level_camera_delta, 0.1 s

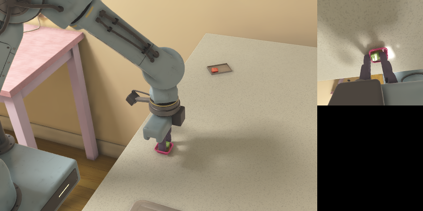R -12 614 714, 1 100 0, -38 0 -92, 21. Base. Camera 634, -3 59 81, 100 5 0

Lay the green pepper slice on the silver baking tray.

R500500500
